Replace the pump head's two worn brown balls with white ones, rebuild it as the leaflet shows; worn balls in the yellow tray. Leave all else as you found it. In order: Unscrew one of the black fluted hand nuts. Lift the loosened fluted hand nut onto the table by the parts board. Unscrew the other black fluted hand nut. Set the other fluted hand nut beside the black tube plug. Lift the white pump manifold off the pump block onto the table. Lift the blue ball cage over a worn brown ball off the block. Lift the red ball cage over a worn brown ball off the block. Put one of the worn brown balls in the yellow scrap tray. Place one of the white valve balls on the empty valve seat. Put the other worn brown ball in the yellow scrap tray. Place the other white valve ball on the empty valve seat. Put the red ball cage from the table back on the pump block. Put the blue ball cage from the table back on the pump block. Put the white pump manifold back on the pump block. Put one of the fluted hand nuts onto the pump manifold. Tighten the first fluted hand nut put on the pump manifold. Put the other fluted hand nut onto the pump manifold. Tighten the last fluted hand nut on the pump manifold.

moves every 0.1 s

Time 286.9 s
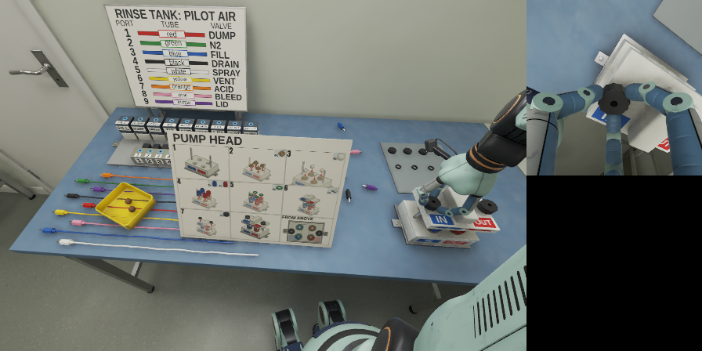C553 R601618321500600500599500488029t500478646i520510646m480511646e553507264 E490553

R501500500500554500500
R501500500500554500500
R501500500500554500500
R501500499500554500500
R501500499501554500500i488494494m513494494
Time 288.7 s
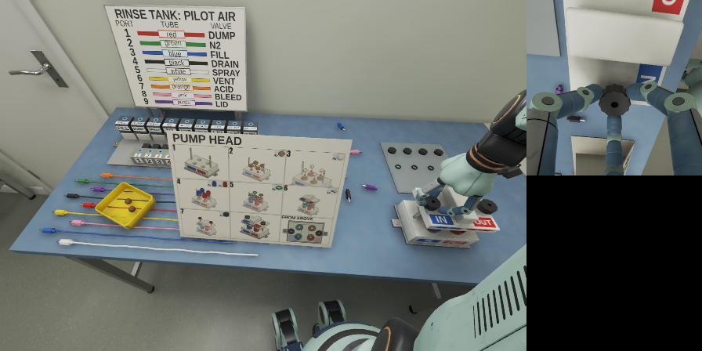C553 R601618321501600500454501411033t500476646i521512646m477513646e553507264 E490553

hold
Rm498501500
Rt500498500m499500500
R499500500500498500500i501501500
R499500500500487500500
R500500500500475500500
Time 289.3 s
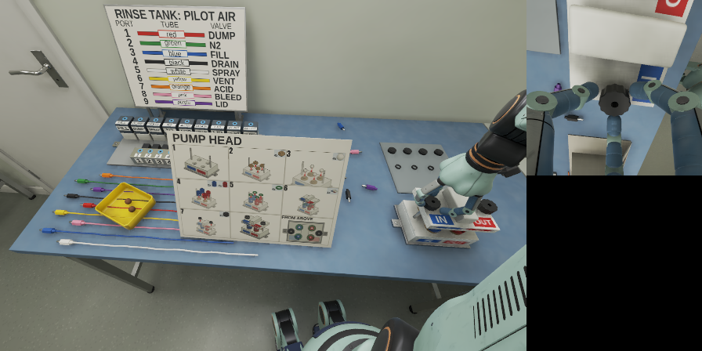C553 R601618321501600500462501408040t500472646i524514647m475514646e553507264 E490553

R500500500500462500500
R500500500500451500500
R500500500500447500500
R500500500500446500500
R501500500500445499500
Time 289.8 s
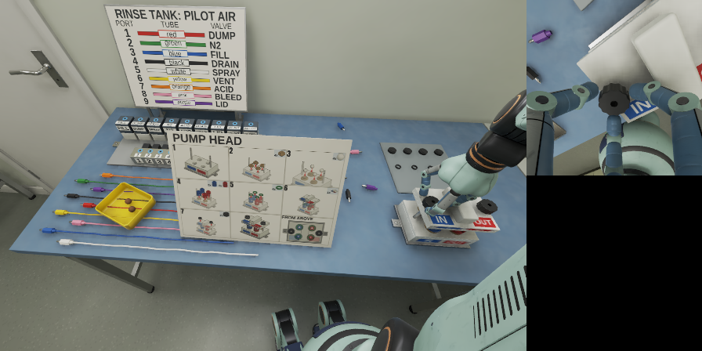C553 R601618321500600500547500411040t500472646i523514646m475514646e553507264 E490553

R501500500500446500500
R500500500500446500500i502500500
R500500500500446500500i501500500
R500500500500446500500
R500500500500446500500
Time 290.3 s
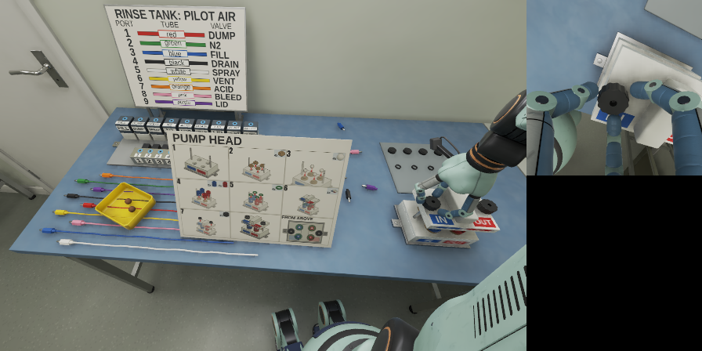C553 R601618321500600500600500492041t500472646i525514646m475514646e553507264 E490553

R500500500500446500500
R500500500500446499500
R500500500500446499500
R500500500500446500500
R500501500500447500500
